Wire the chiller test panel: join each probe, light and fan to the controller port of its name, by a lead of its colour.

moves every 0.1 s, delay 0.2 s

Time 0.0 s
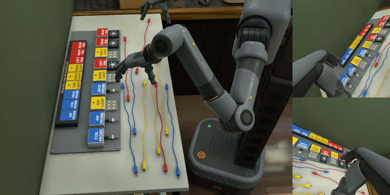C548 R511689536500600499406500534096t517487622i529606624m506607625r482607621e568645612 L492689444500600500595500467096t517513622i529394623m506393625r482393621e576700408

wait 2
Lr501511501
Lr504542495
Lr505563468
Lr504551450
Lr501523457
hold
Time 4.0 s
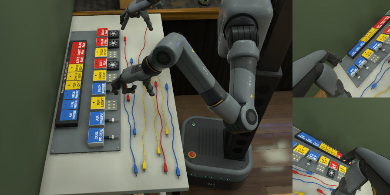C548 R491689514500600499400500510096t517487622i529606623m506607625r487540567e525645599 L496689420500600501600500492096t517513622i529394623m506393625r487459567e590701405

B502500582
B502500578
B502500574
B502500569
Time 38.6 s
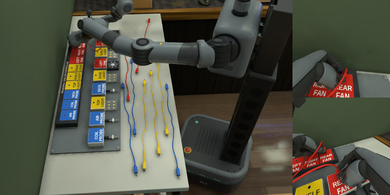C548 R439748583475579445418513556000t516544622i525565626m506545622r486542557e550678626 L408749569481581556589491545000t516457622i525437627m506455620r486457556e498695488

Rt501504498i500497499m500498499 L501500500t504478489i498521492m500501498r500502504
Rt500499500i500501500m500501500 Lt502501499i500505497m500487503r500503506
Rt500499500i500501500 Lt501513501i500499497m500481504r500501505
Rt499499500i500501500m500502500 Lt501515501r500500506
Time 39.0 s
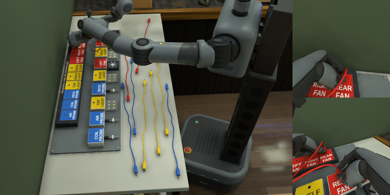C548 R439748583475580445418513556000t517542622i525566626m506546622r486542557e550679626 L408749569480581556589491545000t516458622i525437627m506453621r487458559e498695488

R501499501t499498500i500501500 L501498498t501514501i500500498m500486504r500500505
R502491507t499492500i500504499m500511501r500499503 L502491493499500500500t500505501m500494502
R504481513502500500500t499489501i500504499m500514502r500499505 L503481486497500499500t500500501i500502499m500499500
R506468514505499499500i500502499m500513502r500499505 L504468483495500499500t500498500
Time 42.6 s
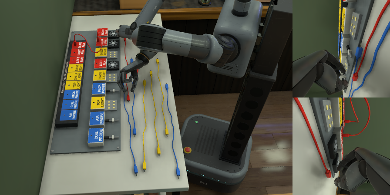C548 R472752595491560579402481504019t517529624i525564625m506564624r487540567e544656589 L481750488503560420597519518019t517471623i525436625m506435624r487459567e505663467

R499502500 L500503499500499500500
R499504500500499500500 L501507497
R499508500500498500500 L501510496500499500500
R499511500500498500500 L501512497500499500500
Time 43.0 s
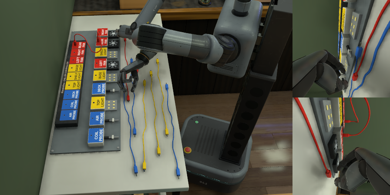C548 R471752595491560579402481504019t517529624i525564625m506564624r487540567e544656589 L481751488504560420596519519019t517471623i525436625m506435624r487459567e505664468

R499512500 L501512498
R500511501 L500511499
R500508501 L500508500
R500507500t500503500i500498500m500498500 L501506500t500498500i500503500m500503500
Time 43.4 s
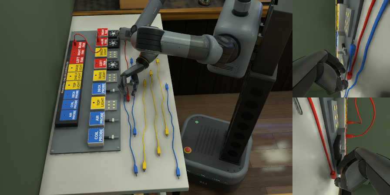C548 R471757595489560579402481501019t517529624i525564625m506564624r487540567e542659589 L481756486504560420596519519019t517471623i525436625m506435624r487459567e503667469

R500507499t500505500i500496500m500496500 L500505500t500496500i500505500m500505500
Rm500496500 L499504500t500496500i499505500
R499502500t500505500i500497500m500495500 L499503500t500495500i499506500m500505500
Rt500499500i500502500m500496500 L499502500t501495500i499506500m500505500
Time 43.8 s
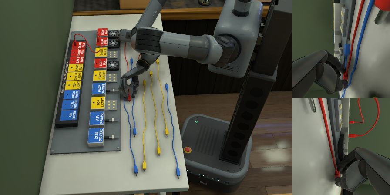C548 R471759595489560579402480501012t517532624i525559624m506562624r487540567e542661588 L482758486504560420596519519014t516469624i525439625m506439625r487459567e503668470

Rm500495500 Lt501495500i499506500m500505500
Rm500495500 Lt501499500i500501499m500505500
Rm500495500 L500502499500499499500m500505500
Rt501502500m500500499 Lm500505500
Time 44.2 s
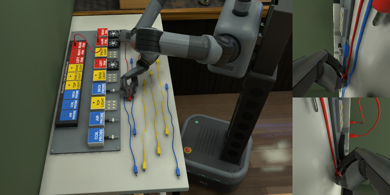C548 R471759595489560579402480501010t516532624i525560624m506556624r487540567e542661588 L482759487504560420596519519007t515467624i524442626m506444625r487459567e502668470

Rt501506499i500499500m500499499r500500499 Lm500505500
Rt501510497i500498499m500497498r500500497 L500501500t501495499i500502499m500501499
R499499500t501511497i500497499 L500499500t502491498i500504499m500502498r500500499
R499496500m500497499r500500497 L499496500t502487496i499506498m500503497r500500497
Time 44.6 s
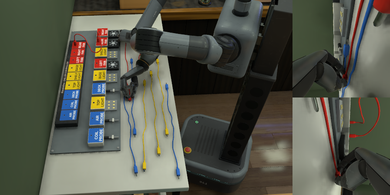C548 R471759595489560579402480501007t517533624i525559624m506554624r487540567e542661588 L482759486505560420596519520005t516467624i525441625m506449625r487459567e502668470

R499491500i500495499r500500497 L499491500t502491498m500502499
R500487499r500500497 L500487500t501495499i500505499m500500501r500500497
R500483499t501504499m500501501r500500497 L501483500t502494499m500500501r500500497
R500481500r500500497 L501481500t502493498i499506498r500500497
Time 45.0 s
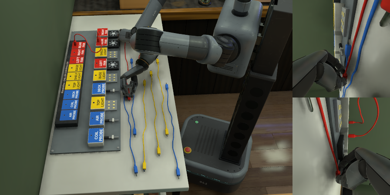C548 R471757595489560579402481501003t516537623i525561624m506551623r487540562e543658589 L481756486505560420596518520001t516464623i525440625m506451623r487459564e504666468

R500487501 L500487500t502492498m500501499r500500497
Rr500501498 Lr500500497
R500500500
hold
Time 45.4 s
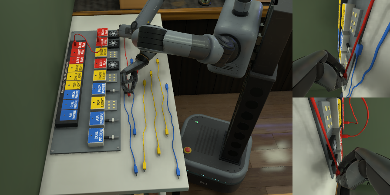C548 R471750595489560579402481501003t516536623i525560624m506552623r487540559e545655590 L482750486505560421596518520001t516464624i525440625m506452623r487459560e505663466

Rt502505499r500501499 Lt501495498m500499500r500499499
Lt501496499
R499496501498501501500t503512496i499491497m500497498r500501500 L498495502502500501500t502490497i499508498m500501500r500499501
R497488503494502502500t503522491i499487495m500492495r500500501 L493488507506499502500t503483494i499511497m500505498r500500501
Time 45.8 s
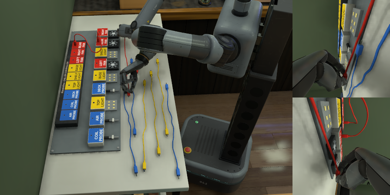C548 R471751595489560579402481501004t516536623i525560624m506552623r487542557e545655589 L481750486505560420596518520002t516464624i525440625m506451623r487459558e505663466

R494480505489504503500t504524490i499485494m500491495 L488479513511498503500t503479492i499513495m500507496r500499500
R492474507485506504500t505527488i499482493m500493496r500500499 L483473518515497504500t504476490i499516494m500508496r500499498
R490471509484507505500t505525489m500494497 L480471521517497505500t505473488i499518493m500508495
R489471510483508506500t505525489i498481492m500493497 L477471524517497506500t506472487i498519492m500509495
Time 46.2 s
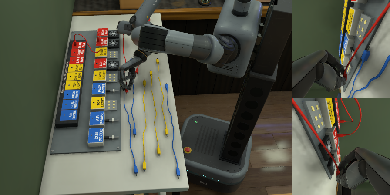C548 R469746596490566574403479506000t516538622i525560624m506547620r487542558e547651593 L478746490505567426595519523000t515462623i525440626m506453622r487458559e507660463

R488473510483508506500t506525489i498480492 L476472525517497505500t506471487i498520492
R487474510483507505500 L475473527517497505500
R487475510483507505500 L474475528518497505500i498521492m500509495
R487476512483507506500 L473476529518497505500
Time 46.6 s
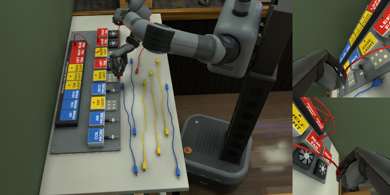C548 R464734600491584554407474525000t516539623i525560625m506545621r486542557e554646607 L467733501502585448592519534000t515461623i525440625m506455622r486457557e511656458

R487477512483507506500t505520492i499483493m500496498r500501499 L472477530517497505500t507469485i498523490m500511493r500500499
R487479512483507505500t504516494i499485494m500498499 L471478531517497505500t507466482i498525489m500512492
R486481512483507505500 L470480532517497505500t508462479i498527488m500514491
R485483512483507505500 L470482533518497505500t509461477i498528487m500515490
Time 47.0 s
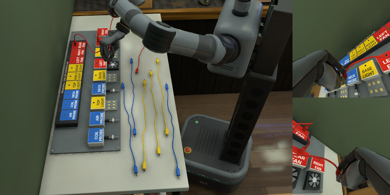C548 R458724604489594532412475541000t516538623i525560625m506545621r486543556e559647616 L455723515497596471589516543000t515461623i525440626m506455622r486457557e510656460

R485484512483507506500t505519493i499484494m500497498 L468484534518497505500t509460477
R485486512483507506500t505523491i498481493m500495497r500500501 L468486535517497505500i498529486e493503519
R484489513483508505500i498482493 L467489536518496505500e492505522
R484492513483508505500t504517494i499485494m500498499 L466492537518497506500
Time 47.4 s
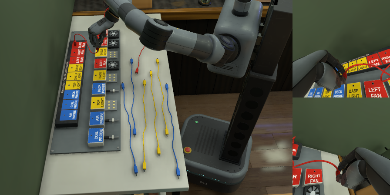C548 R452717608484598509419481556000t516538623i525560625m506545621r486543556e561650622 L441716530491600496586510551000t515461623i525440626m506456622r486457556e507657467

R484496512483507506500t505521492i499482493m500496498 L466497537518497506500
R483500510483507506500t505520492r500500499 L465501536518497505500
R484507508483507506500t505519493i499484494m500497498 L465508534518497505500
R484516504483507506500 L466517531518497506500
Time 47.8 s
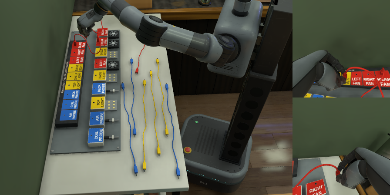C548 R445714612476596486427491568000t516538623i525560625m506545621r486543557e560657627 L426713546483596521582502557000t515461623i525440626m506456622r486457556e504662478

R486527498484507505500t505523490i498481492m500495497 L470529521517497505500
R489538489486506505500t505517494i499484494m500498499 L475541509515497505500
R493543483489505504500 L483546497512497504500
R497540483493504502500e490512494 L491544491508499503500
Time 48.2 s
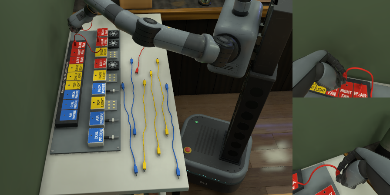C548 R438722613466588467435504576000t516538623i525560625m506545621r486543556e556666629 L412722558475587543580493560000t515461623i525440626m506456622r486457556e500673484

R500533486496502501500r500500501 L497536490505500502500t509462479i498528487m500513491
R501524491498501501500 L500527492503500501500t507469485i498525490m500510494r500499499
R501519496 L501519494t506475490i498521492m500507496
R501513498 L501513498t505481493i498518493m500505497
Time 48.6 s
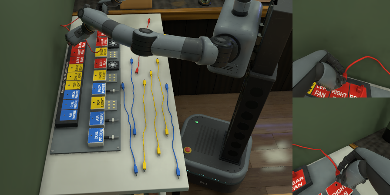C548 R436738606462584460438509578000t517537623i525560625m506545621r486543556e553670627 L408739555470581551579490561000t515461623i525440626m506456622r486457556e499680480

R500507499 L501508499m500505497
Lr500500501
hold
R501499500
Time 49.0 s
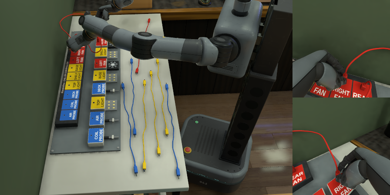C548 R436743605462583460438509578000t517537623i525560625m506545621r486543557e552672626 L408744554470580551579490561000t516463624i525441626m506456622r486456555e498681480

L500500500
hold
hold
L499500500
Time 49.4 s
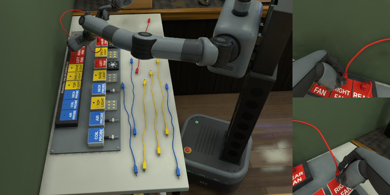C548 R436743605462583460438509578000t517537623i525560625m506545621r486543557e552672626 L408744554470580551579490561000t516463624i525441626m506456622r486456556e498681480

hold
hold
R500500500
hold
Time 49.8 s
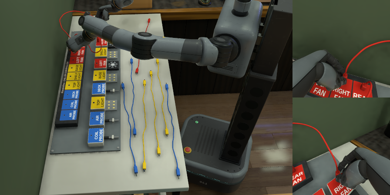C548 R436743605462583460438509578000t517537623i525560625m506545621r486543557e552672626 L408744554470580551579490561000t516463624i525441626m506456622r486456556e498682480

R500501500499500501500 L501500500
R501503500498500501500 L501503500
R502506501498500502500 L500505499499500500500
R501506501498500501500 L500506499
R500506500 L500505499
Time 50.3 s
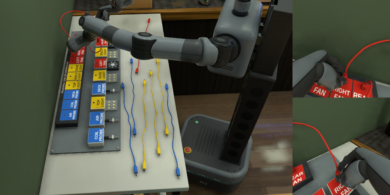C548 R437744605460582458438510578000t517537623i525560625m506545621r486543557e552672627 L408745554470581551579491561000t516463624i525441626m506456622r486456556e498682481

R500505499 L500505500
R500505499 L500505500
R500506500 L501506500
R500507500t504519493i499482493m500497498 L500507500t505477491i498519492r500501500
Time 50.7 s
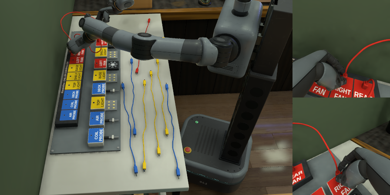C548 R437746605460581457438511578000t517537623i525560625m506545621r486543557e552674627 L408747554470581551579491561000t516463624i525441626m506456622r486456556e498683481

R500506500500500500500t504523491i498480491m500495497 Lt505473488i498521491m500508495
R500506500t505527488i498478490m500493496 Lt506469486i498523490m500509494
R499506500t506531486i498476489m500492495 L499506501t507466483i498525489m500511493
Rt507534483i498475488m500491494 Lt507462479i498527487m500512491
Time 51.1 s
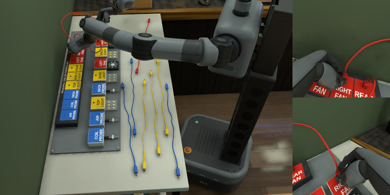C548 R437746605459581457438510578000t516537623i525559625m506544620r486543557e552674627 L408747554470580551579491561000t516462624i525441626m506457622r486457556e498683481

Rt508538479i498473486m500490492 Lt508459476i498529485m500514490
Rm500490493
Ri498471486m500490493 Lt508460477i498530485
hold
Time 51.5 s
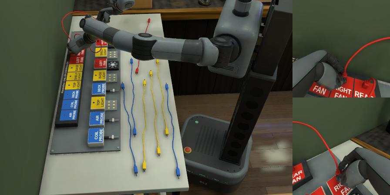C548 R437747605459581457438510578000t516539623i525560625m506543620r486543557e552674627 L408748554470580551579491561000t516461623i525440626m506458621r486457556e498683481

L499506501
R498506500
R498507500 L499508501
R499510500 L499511502
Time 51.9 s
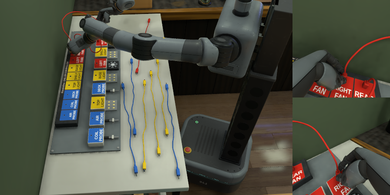C548 R437747605459581457438510578000t517539623i525560625m506543620r486543557e552674627 L408748554470580551579491561000t516461623i525440626m506458621r486457556e498683481

R500512500 L500513502
R500514500t507537480i498470484m500489493 L500514502
R500517499500502498500 L500517502499497499500
R500519498500508498500 L500519503499492499500
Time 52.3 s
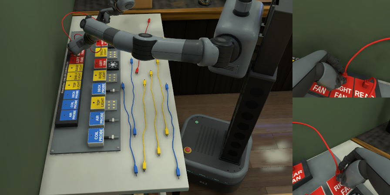C548 R437747605459580457438510578000t517539623i525560625m506542620r486543557e552675627 L408748553469580551579491561000t516461623i525440626m506458621r486457556e498684481

R500520497500513498500 L500519504499488498500
R500517496501515497500 L501517504499485498500t507459476i498528487
R500515497501513497500t507541476i498475489 L501514503499486498500
R500510498500507497500 L500510503
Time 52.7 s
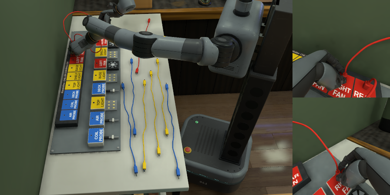C548 R437748604452580464451510587000t516539623i525560625m506542620r486543557e549671621 L409750554460580546568492573000t516460623i525439626m506458621r486457556e498684487

R500506499 L499506502
R499502500 L498502501
R499500500 L499499501
R500499500i498472488m500489492 L499498501
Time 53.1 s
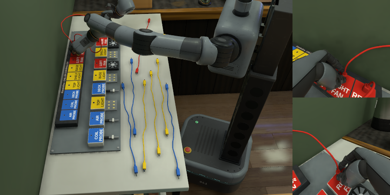C548 R437748604451581467457511590000t516541622i525562626m506542620r486543557e548670620 L409749554458580543563492577000t516459623i525439626m506458621r486457556e498684489

R500498500 Lt507462478i498529487m500512491
Rt506534481i498474489m500491494r500500499 Lt506468484i498525490m500509494r500499499
Rt505528486i498478491m500494496r500500498 Lt504475488i498521492m500506496
Rt503521491i498482493m500497498 Lt504475489
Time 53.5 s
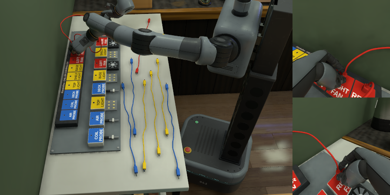C548 R437748604452581467457511590000t516541623i525562626m506542620r486543556e549669620 L409749555459581542563491577000t516459623i525439626m506458621r486457556e498683489

Rt504523490i498481493 Lt505471486i498524491m500508495
Rt504527488i498479492m500494497r500500501 Lt506467482i498526489m500510493r500500501
Rt503519493i499486496m500496498r500500501 Lt504477490i499517494m500507496
R501500499t501504498i500497499m500499499r500500501 Lt501495498i500504499m500502499r500501500
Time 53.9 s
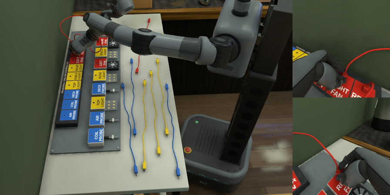C548 R437748604452581467457511590000t516540623i525562626m506543621r486543555e549669620 L409749555459581542563491577000t516460623i525439627m506457621r486456556e498683489

R501501499t500499500i500501500m500501500r500500499 L500500500t500501500i500499500m500499500r500500499
Rt500499500i500501500m500502500r500500499 L500501500t500501500i500499500m500498500
Rt499498499i500501499m500502500 Lt499501500i500498500m500497500
R500501500t499498499i500502499m500503500 Lt499502499i500498499m500497500
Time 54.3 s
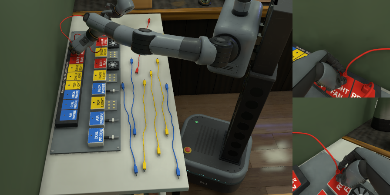C548 R437748604452581467457511590000t517538623i525564626m506544621r486543555e549669620 L409749555459581543563491577000t517462623i525436627m506456621r486457555e498683489

R501498502t499494500i500504499m500512502r500499503 L501498498t499506500i500496499m500489502r500501503
R506490505501500500500t499492501i501506499m500517504r500498507 L505490493499500499500t500509500i500496498m500483502r500503506
R511479509503499499500i500502499m500515503r500498508e510482505 L508479488497501499500t500507501i500499499m500485503r500501506
R513469510505498497500i500498500m500509502r500498507 L510467486495502499500i500502499r500501505
